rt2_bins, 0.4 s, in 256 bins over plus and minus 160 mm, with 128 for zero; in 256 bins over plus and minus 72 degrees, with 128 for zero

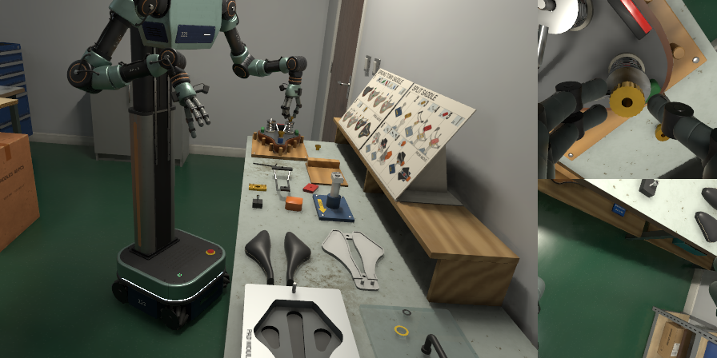R 380 -300 208, 55 -11 -83, 68 -51 52, 126, tips 0 -75 146, 12 74 147, -12 74 147. L 391 376 142, 0 0 -100, 25 97 0, 31, tips 0 25 145, 12 -23 147, -12 -23 147. Base. Camera 1164 -1299 557, -42 83 -38, 87 49 9

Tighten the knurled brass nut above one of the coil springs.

0 128 128 128 128 128 128 0 128 128 128 128 128 128 128 128 128 128 128 128 128 128 215 192 128 128 128 128 128 128 128 128 128 128 128 128
